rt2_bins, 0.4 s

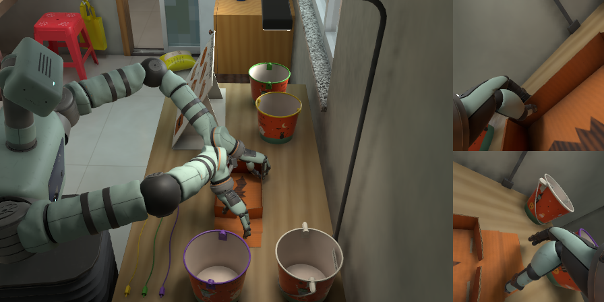R 572 -16 63, -4 7 -100, 56 -82 -8, 81, tips 13 -11 103, 18 89 104, 3 89 105. L 680 200 38, 28 -2 -96, -96 7 -28, 0, tips 13 -34 103, 18 -41 105, 5 -43 104. Base. Camera 466 -904 1041, 7 78 -63, 100 -9 0

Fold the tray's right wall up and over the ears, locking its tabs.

0 126 113 115 128 128 128 0 128 128 128 128 128 128 128 128 128 128 128 128 128 128 128 255 128 128 128 128 128 128 128 128 128 128 128 128
